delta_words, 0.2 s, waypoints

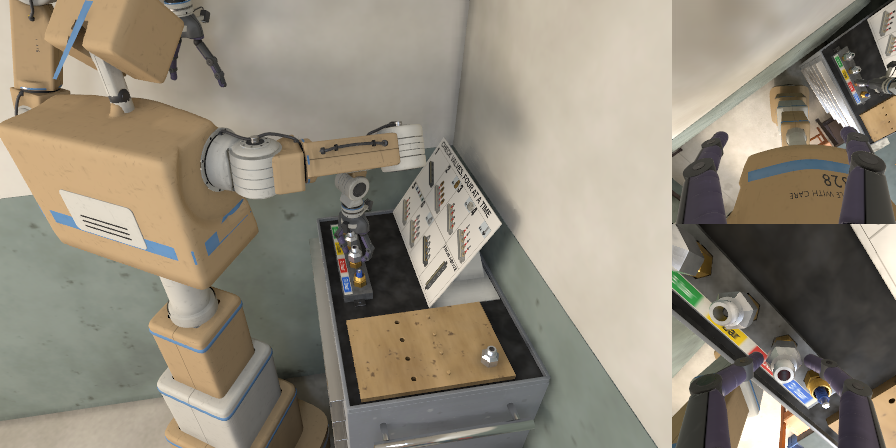R 2 875 951, 0 100 0, 79 0 -61, 46, tips 0 -32 146, 0 31 146. L -365 406 1099, 0 100 0, 91 0 -42, 126, tips 0 75 146, 0 -74 147. Base. Camera 941, -4 63 78, 100 6 0

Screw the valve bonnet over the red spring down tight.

R up 1 ccw 26 close 21t500510500i500490500 L right 0 tipaway 0 B500500501
